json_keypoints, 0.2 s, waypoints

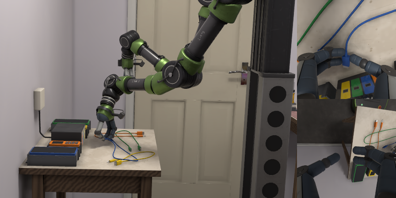R 444 -450 1012, -3 17 -98, -17 97 17, 25, tips 0 -22 129, 12 20 131, -12 20 131. L 523 -80 841, 0 1 -100, 48 88 1, 10, tips 0 14 128, 12 -11 130, -12 -15 130. Base. Camera 402 1767 1347, -3 -98 -17, -100 2 3
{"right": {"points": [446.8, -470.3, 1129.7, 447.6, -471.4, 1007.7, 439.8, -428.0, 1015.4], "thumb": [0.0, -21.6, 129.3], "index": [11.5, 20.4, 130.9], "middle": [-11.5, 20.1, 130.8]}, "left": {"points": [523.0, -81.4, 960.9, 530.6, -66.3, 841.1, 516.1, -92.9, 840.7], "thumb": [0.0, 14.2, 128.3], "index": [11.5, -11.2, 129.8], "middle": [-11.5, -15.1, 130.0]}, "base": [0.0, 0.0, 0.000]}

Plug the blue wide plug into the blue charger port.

{"right": {"points": [446.9, -469.1, 1130.0, 447.5, -471.6, 1008.0, 439.4, -428.4, 1015.2], "thumb": [0.0, -21.9, 129.4], "index": [11.5, 19.3, 130.2], "middle": [-11.5, 20.1, 130.1]}, "left": {"points": [527.6, -73.0, 966.9, 528.0, -69.5, 846.5, 519.1, -87.4, 847.7], "thumb": [0.0, 3.2, 121.3], "index": [11.5, -3.2, 125.8], "middle": [-11.5, -5.1, 126.0]}, "base": [-0.1, 0.6, 0.000]}
